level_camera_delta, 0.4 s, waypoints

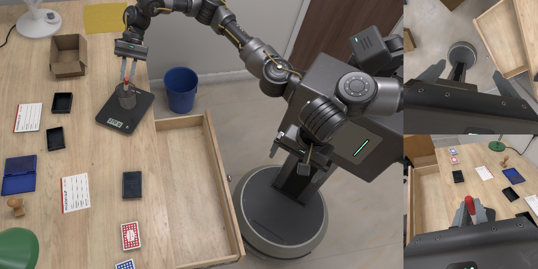R -216 900 797, -15 60 -79, -97 -22 2, 19. L 278 753 392, 0 100 0, -83 0 56, 110. Camera 1276, 5 84 53, 100 -5 0

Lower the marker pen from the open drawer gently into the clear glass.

R495558513500500500481 L500500501
